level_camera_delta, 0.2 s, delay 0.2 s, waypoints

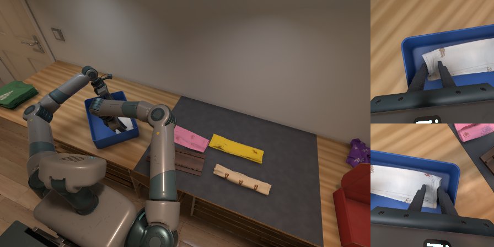R -317 892 743, 26 93 24, 47 10 -88, 38. L -429 895 963, 32 95 4, 40 -10 -91, 36. Base. Camera 1820, 3 74 67, 100 -3 0

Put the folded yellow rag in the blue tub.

R500475490 L495475505501500501504 B500500500
